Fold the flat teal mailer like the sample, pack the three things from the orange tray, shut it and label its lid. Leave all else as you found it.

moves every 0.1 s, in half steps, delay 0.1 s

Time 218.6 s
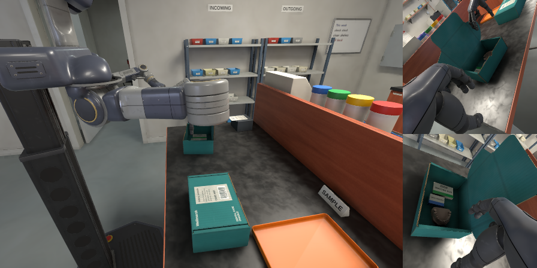C526 R496587442503600505543495590093t515493624i524601625m506601625r490540566l478539559e504527340 L434579538520597484424526560046t515484624i524423626m506423625r490459566l479461559e345550520

B500503497
B498510491
B497520484
B496529477
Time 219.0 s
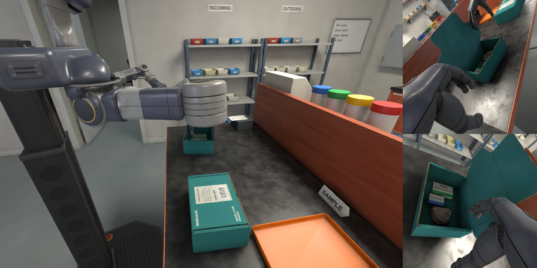C526 R495587442502600505545495589093t515493624i524601625m506601625r490540566l478539559e503527340 L435579538520597484425525561046t515484624i524423626m506423625r490459566l479461559e345550522

B495538469
B494545463
B494550458
B494555454
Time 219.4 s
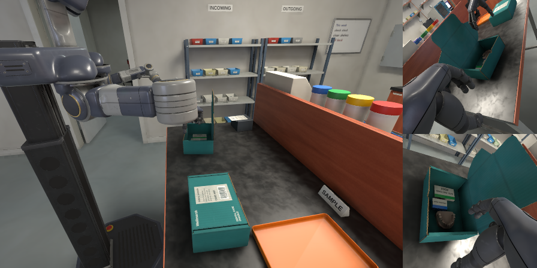C526 R488587446503600504553495584093t515493624i524601625m506601625r490540566l478539559e487528343 L438579548518597482432526568046t515484624i524423626m506423625r490459566l479461559e347550538

B494559451
B494561449
B493561449
B493561450
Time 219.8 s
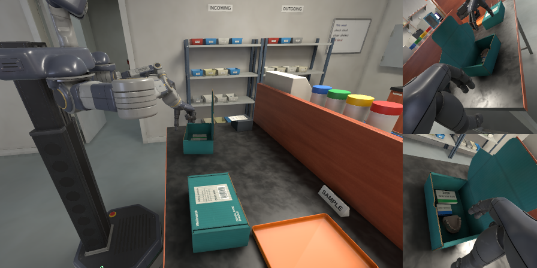C526 R479587453504600504566495575093t515493624i524601625m506601625r490540566l478539559e463528351 L445579561515597479443526578046t515484624i524423626m506423625r490459566l479461559e354550565

B494559451
B494555454
B494550458
B495544463
